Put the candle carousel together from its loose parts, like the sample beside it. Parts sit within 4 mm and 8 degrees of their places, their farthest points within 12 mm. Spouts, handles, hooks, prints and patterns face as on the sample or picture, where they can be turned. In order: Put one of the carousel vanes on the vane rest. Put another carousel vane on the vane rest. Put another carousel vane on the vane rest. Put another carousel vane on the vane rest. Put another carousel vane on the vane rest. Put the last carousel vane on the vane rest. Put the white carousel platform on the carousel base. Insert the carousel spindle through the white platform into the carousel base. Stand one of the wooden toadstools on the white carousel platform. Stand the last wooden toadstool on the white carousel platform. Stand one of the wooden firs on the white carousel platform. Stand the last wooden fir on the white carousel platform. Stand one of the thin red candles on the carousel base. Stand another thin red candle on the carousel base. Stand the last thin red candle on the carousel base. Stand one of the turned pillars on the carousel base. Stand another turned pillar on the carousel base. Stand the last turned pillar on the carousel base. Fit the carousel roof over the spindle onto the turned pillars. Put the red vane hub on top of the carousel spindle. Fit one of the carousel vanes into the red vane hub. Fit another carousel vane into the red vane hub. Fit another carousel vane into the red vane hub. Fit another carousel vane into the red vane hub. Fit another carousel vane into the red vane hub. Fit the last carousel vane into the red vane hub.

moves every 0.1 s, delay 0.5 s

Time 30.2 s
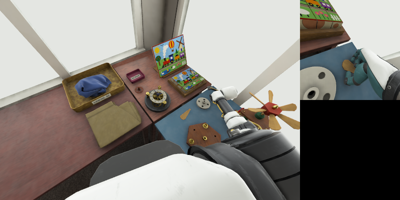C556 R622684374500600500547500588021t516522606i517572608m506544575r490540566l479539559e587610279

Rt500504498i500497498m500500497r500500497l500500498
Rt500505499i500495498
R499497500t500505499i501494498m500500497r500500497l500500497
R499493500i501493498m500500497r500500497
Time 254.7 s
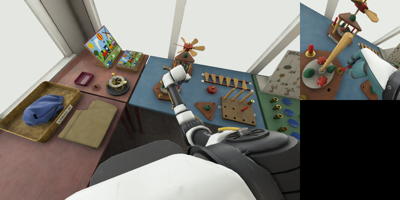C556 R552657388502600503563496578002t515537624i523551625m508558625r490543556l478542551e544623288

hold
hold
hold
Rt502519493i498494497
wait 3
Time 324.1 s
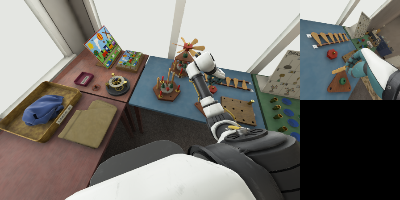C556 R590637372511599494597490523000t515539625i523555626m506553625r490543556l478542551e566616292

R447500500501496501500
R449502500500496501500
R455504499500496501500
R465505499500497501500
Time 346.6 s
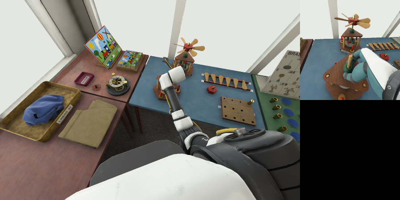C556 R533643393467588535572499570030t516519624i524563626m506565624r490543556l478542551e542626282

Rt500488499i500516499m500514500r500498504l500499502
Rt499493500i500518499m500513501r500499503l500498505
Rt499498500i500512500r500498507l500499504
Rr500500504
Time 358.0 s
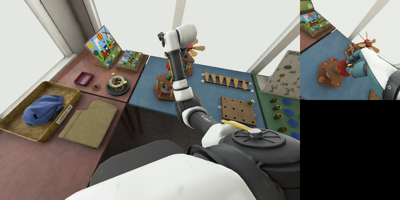C556 R533612390493599492519510598007t514540624i524563625m506563625r490543556l478542551e539609307

hold
hold
hold
R499497498
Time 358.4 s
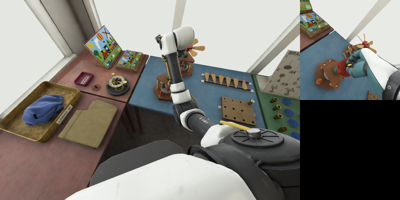C556 R532611390498600498519502598007t514540624i524563625m506563625r490543556l478542551e536612305

hold
hold
hold
hold
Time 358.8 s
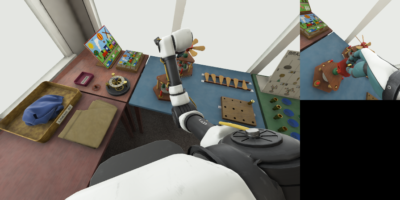C556 R532611390500600502519498598007t514540624i524563625m506563625r490543556l478542551e535613303

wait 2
R499501499t502522490
R500504499
R500505498
R500504498
R499503499
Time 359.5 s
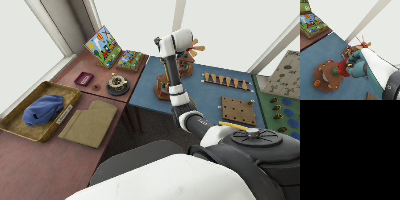C556 R532611390500600502519498598007t514540624i524563625m506563625r490543556l478542551e535613303

R499503499
hold
hold
hold
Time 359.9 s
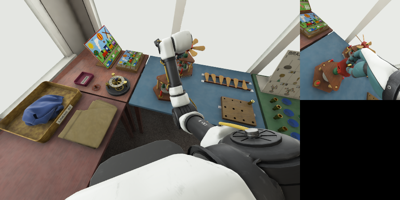C556 R532614390500600502519498598007t514540624i524563625m506563625r490543556l478542551e536614302

R499505498
R499510497
R498513496
R498514496
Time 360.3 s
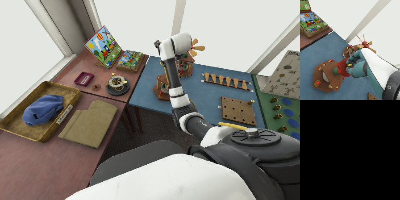C556 R532614390500600502519498598007t514540624i524563625m506563625r490543556l478542551e536614302

R498514497
R498514497
hold
R499510498t504523490m500489495
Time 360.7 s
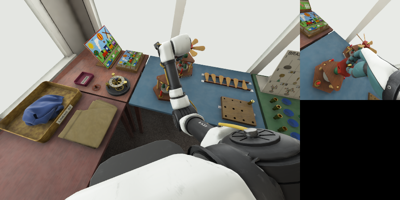C556 R532617390500600502519498598007t514540624i524562625m506563625r490543556l478542551e536615301

hold
hold
hold
hold
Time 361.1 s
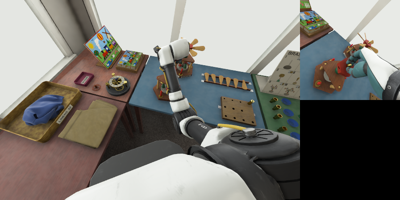C556 R532620390500600503519497598007t514540624i524562625m506563625r490543556l478542551e536617299

R498504499
R498499499t503518493i499490497m500491497
R498498500t501506498i500497499m500497499
Rt500499500i500501500m500501500
Rt500497500i499503500m500503500
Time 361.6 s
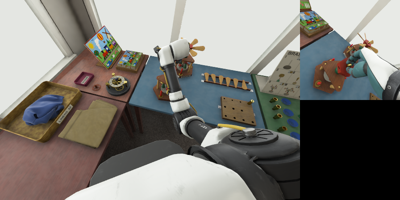C556 R532620390500600504519497598007t514541624i524563625m506563625r490543556l478542551e537617299

R499498498t500495500i499505500m500505500
Rt500483500i500512500m500512500r500499502l501498503
Rt501482500i500510500m500509500r500498506l501497504
Rt501487500i500504500m500503500r500499504l500499504
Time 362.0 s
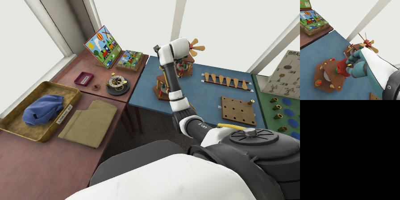C556 R532620389500600502519498598009t514540624i525563625m506563625r490543556l478542551e536616299

Rt501496500i500498500m500498500r500499503l500499502
Ri500496500r500500502l500500502
R499496498t500501500
R499488498i500499500m500499500r500500502l500500502
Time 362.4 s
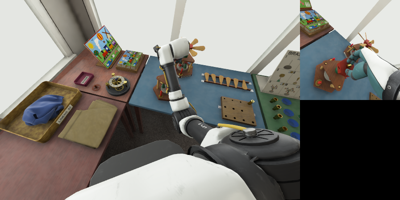C556 R532620389500600502519498598034t514526624i524574625m506574625r490541559l479540553e536616299

R499479499r500500502
R499477499r500500502l500500502
R499480499r500500502
R499488499l501500501
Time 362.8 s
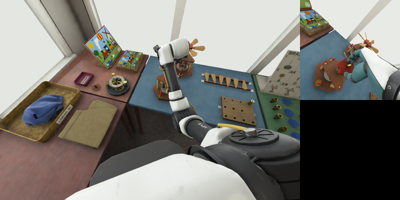C556 R532620389500600502519498598036t515521624i524572625m506572625r490541562l478540556e536616299

Rr500499501
Rl501499501
hold
hold
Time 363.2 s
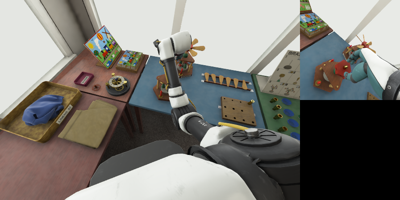C556 R531612389500600502519498598035t515522624i524571625m506572625r490541564l478540558e535614302

hold
R500499498
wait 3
R514498497500494500500t500498500i500503500m500503500
R529500496500489501500
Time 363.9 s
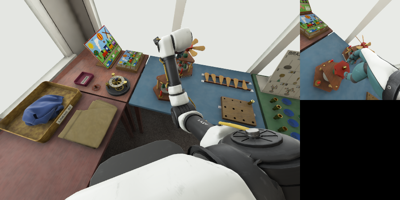C556 R532611389500600502519498598035t515522624i524571625m506572625r490540566l479539560e535613303

R538506493499486501500
R538512491498486501500
R537515491498487501500
R535516491498488500500
R534516490497488500500
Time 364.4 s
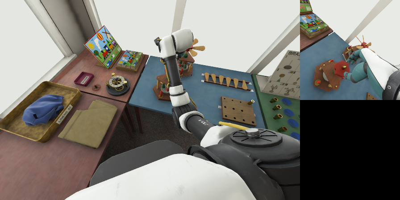C556 R536611389500600502513499599037t515521624i524573625m506573625r490540566l479539560e546613302

R534517489497488500500
R535517489498489501500
R536518488498490501500
R535518488498490501500
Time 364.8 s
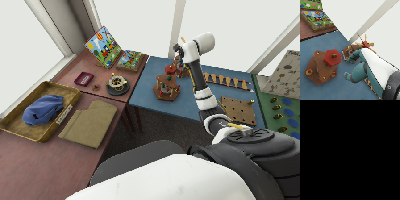C556 R550616386499600499496501600040t515520624i524574625m506574625r490540566l479539560e567611297

R535518488498490500500
R535518487498490500500
R534518487498491500500
R533518487499492500500
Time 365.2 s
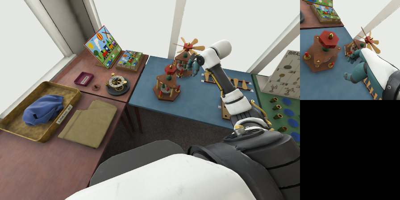C556 R565624382500600495478505597040t515520624i524574625m506574625r490540566l479539560e593600287

R533519487500493500500
R532520487501493500500
R532521487502493500500
R532522486502494501500
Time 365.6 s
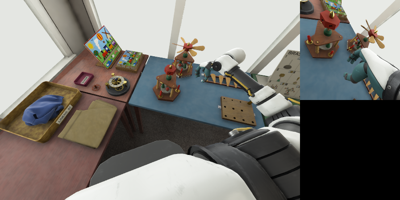C556 R580633376500600491464508593040t515520624i524574625m506574625r490540566l479539560e608581280

R531523485502495501500
R530524484503495501500
R528523485504494500500
R524520487504495500500
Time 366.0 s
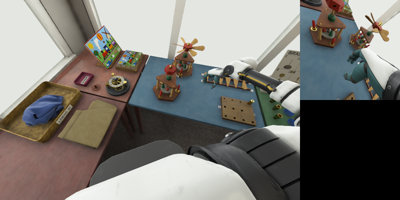C556 R597643370501600491452508587040t515520624i524574625m506574625r490540566l479539560e614565278

R518516489504497500500
R509507494502498500500
R503501497
hold
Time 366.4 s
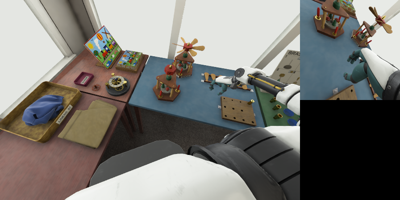C556 R609653365500600495446504584040t515520624i524574625m506574625r490540566l479539560e614568277

hold
hold
hold
R498497499
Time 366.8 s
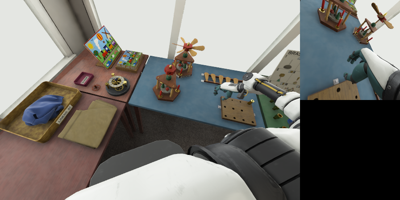C556 R617660362500600500442500581040t515520624i524574625m506574625r490540566l479539560e613574276

R497497499
hold
hold
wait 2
B499498502
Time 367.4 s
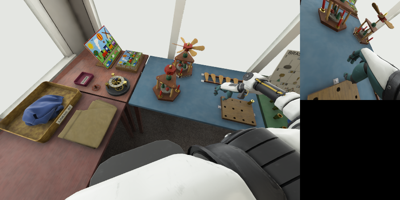C556 R617660362500600500442500581040t515520624i524574625m506574625r490540566l479539560e613574276

B497495505
B495492508
B494489511
R500498499 B492486513
B491484515
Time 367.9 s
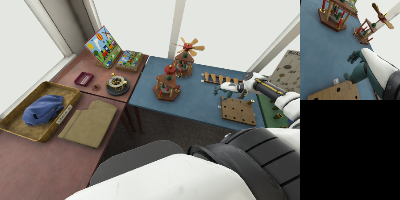C556 R617660362500600500442500581040t515520624i524574625m506574625r490540566l479539560e613574276

B489482518
B488480520
B487477522
B486475524
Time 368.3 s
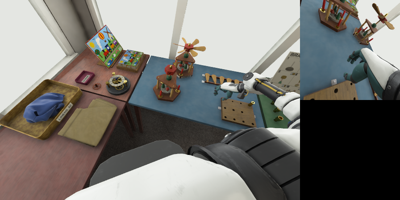C556 R617660362500600500442500581040t515520624i524574625m506574625r490540566l479539560e613574275

B485473527
B484471528
B483470529
B481468531
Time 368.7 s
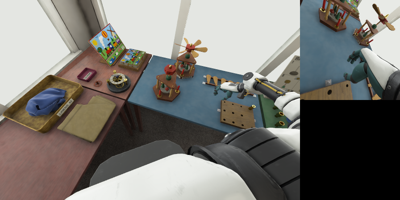C556 R617660362500600500442500581040t515520624i524574625m506574625r490540566l479539560e612574275

B481467532
B481466534
B481466534
B480465534
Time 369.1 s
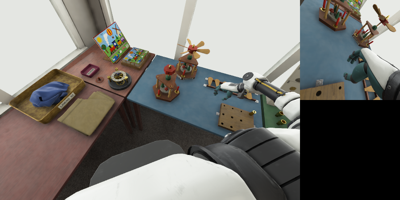C556 R617660362500600500442500581040t515520624i524574625m506574625r490540566l479539560e611574275

B480464534
B479463536
B479463536
B480464535
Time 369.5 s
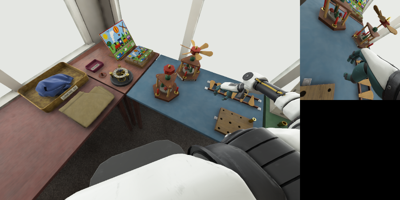C556 R617660362500600500442500581040t515520624i524574625m506574625r490540566l479539560e611574275

B480465534
B480465534
B481465534
B482467533
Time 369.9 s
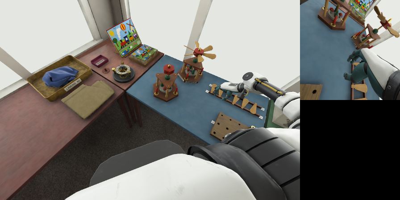C556 R617660362500600500442500581040t515520624i524574625m506574625r490540566l479539560e611574275

B482468531
B482469530
B483470529
B484472527
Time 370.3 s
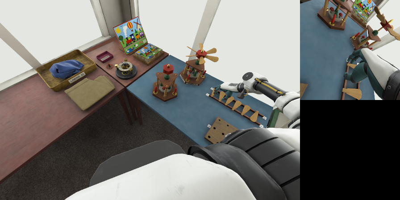C556 R617660362500600500442500581040t515520624i524574625m506574625r490540566l479539560e611574275

B485474525
B486477523
B488479521
B489481519
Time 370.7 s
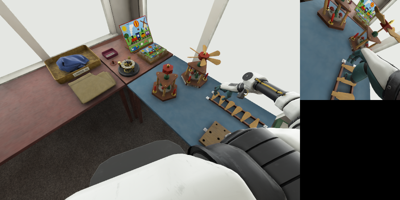C556 R617660362500600500442500581040t515520624i524574625m506574625r490540566l479539560e611574275

B491483516
B492486514
B493488512
B494491509
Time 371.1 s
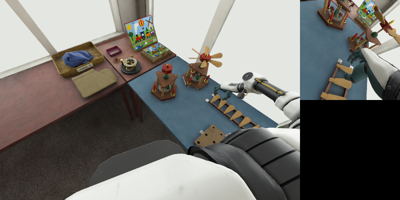C556 R616660362500600500442500581040t515520624i524574625m506574625r490540566l479539560e611574275

B496494506
B498497503
hold
hold
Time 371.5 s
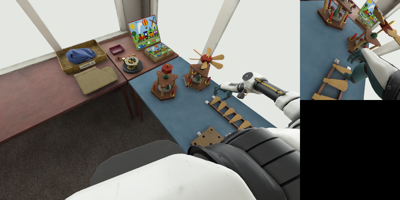C556 R617660362500600500442500581040t515520624i524574625m506574625r490540566l479539560e612573275

hold
hold
hold
R499508500
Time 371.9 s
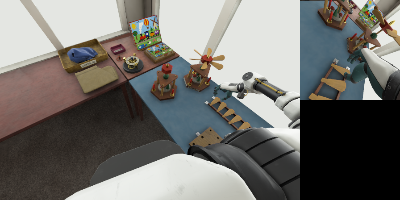C556 R616660362500600500442500581040t515520624i524574625m506574625r490540566l479539560e612573276

R499518501
R497519500
R497514500
R498509500
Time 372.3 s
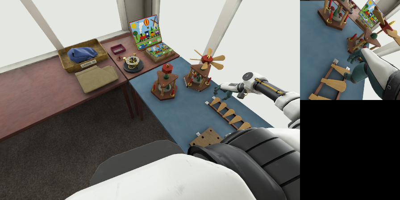C556 R617660362500600500442500581040t515520624i524574625m506574625r490540566l479539560e613574276

R498506499
R498502499
hold
R499498499
